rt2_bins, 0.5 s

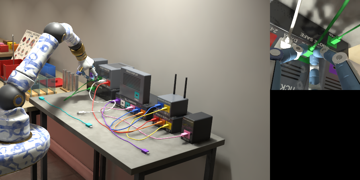R 636 314 117, 53 6 -84, -6 100 4, 6, tips 0 -23 145, 4 2 145, -6 2 147. Base. Camera -424 -1419 653, 59 75 -28, 80 -60 6

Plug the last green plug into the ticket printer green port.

0 134 128 128 128 128 128 165 128 136 119 121 125 113 134 125 112 128 128 128
